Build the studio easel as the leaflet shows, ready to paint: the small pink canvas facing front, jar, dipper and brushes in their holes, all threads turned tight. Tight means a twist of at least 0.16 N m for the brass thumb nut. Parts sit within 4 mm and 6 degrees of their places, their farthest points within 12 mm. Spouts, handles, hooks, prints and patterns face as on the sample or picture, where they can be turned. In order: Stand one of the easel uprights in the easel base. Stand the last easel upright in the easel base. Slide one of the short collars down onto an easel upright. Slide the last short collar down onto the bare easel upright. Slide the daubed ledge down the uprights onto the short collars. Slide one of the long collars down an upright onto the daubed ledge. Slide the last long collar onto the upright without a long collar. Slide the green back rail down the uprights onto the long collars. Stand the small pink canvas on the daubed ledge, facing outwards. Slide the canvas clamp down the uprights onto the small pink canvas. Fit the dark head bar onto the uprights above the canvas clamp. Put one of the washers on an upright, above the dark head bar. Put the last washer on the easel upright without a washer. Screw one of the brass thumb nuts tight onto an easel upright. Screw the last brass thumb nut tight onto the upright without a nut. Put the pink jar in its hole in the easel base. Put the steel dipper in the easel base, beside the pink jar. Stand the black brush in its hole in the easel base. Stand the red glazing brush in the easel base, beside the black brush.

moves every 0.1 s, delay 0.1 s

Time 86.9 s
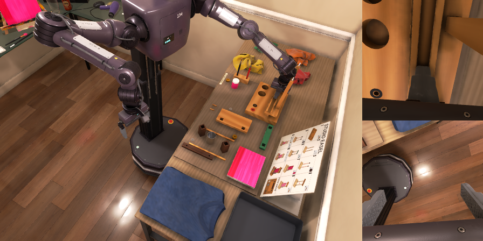C553 R461720400500600500429500429110e399623431 L662787510500600500586500449000e595683532

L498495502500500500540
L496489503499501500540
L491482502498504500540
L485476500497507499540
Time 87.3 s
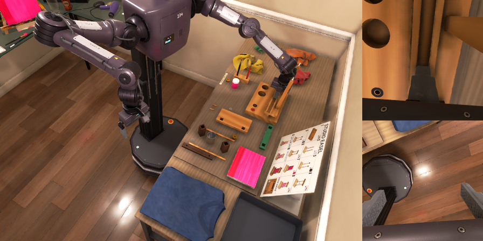C553 R462721400500600500429500429110e399623431 L661786510500600500586500448000e597680535

L477477497495512499540e508478548
L468482491492519498540e502488551
L464488485490524496528e498492547
L461494479489529494500
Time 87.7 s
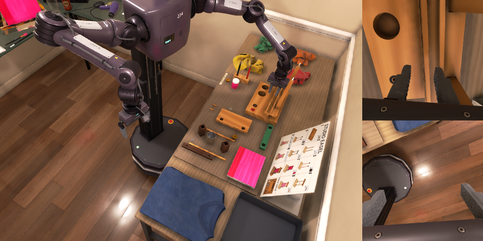C553 R461720400500600500429500429110e399623431 L652777509501600492574493433041e602670558

L458500473489532492500
L456503468489532490500
L454504466489531488500
L453504464490530486500
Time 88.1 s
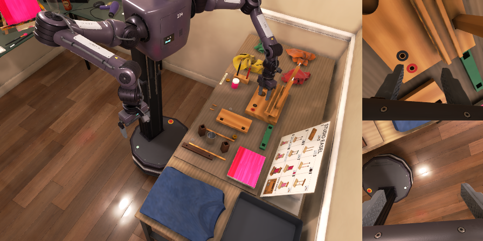C553 R462720400500600500429500429110e399623431 L634776498505596474535474410054e601668572

L453503462491530484500
L453503461492530483500e502505490
L454503459492529482500e503507484
L455502458493528481500e503511478
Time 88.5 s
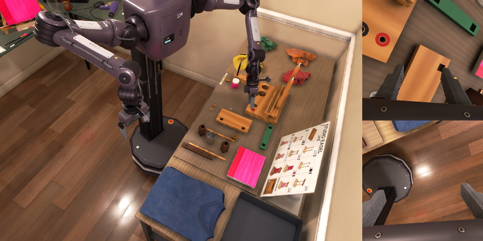C553 R461720400500600500429500429110e399623431 L613778482510589456484458411054e600670573

L455503458494528479500e503513472
L457503456494528478500e503513465
L459504456495527477500
L462506455495526476500
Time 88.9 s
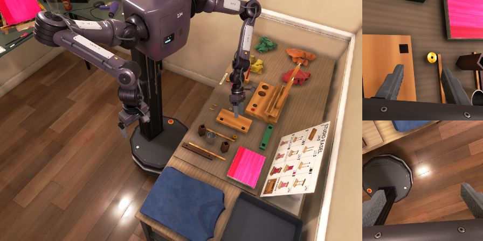C553 R461720400500600500429500429110e399623431 L593779463515580442436463433054e601675561

L465508456495524476500
L469510459496522478500e488524460
L475511465497519481500e486523467
L483509476497513486500e488519479
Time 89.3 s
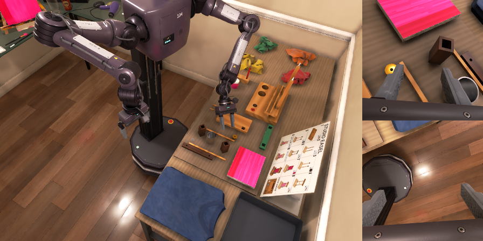C553 R461720400500600500429500429110e399623431 L576783444517569430407487465054e597684542

L490506487498508491500e491515490
L496502496
hold
hold
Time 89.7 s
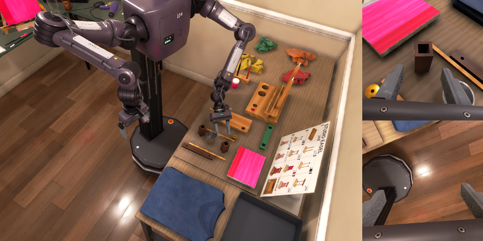C553 R461720400500600500429500429110e399623431 L570786436517564425402500478054e593690536

hold
hold
hold
L501500502
